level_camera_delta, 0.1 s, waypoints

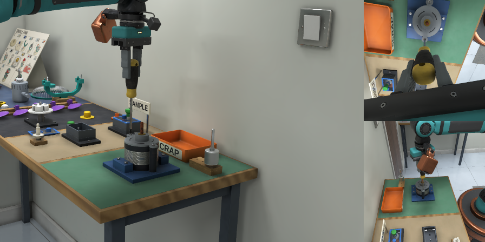R -125 190 1215, 0 100 -1, -51 0 -86, 32. Camera 442, 1 25 97, 100 -4 0

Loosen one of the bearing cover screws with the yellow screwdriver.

R498501500501415501491
